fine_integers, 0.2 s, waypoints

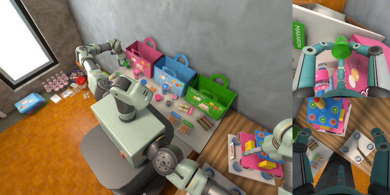R 368 -470 377, 24 -18 -95, -95 -26 -19, 142, tips 0 -82 147, 71 41 147, -71 41 147. L 436 629 66, 27 -1 -96, 53 84 14, 44, tips 0 29 146, 24 -14 145, -28 -17 146. Base. Camera -115 -270 1033, 38 43 -82, 75 -67 0
36841,-47023,37675,-24440,19020,-4826,14210,0,-8182,14668,7070,4081,14674,-7070,4081,14674,43620,62867,6620,8171,27557,983,4430,0,2928,14578,2419,-1443,14519,-2836,-1687,14554,0,0,0

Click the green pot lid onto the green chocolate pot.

36809,-47021,37683,-24439,19021,-4831,14210,0,-8180,14669,7068,4080,14675,-7068,4079,14675,44108,62802,6169,8089,27160,1115,2947,0,360,13343,-436,296,12867,293,360,12754,2,-10,-3
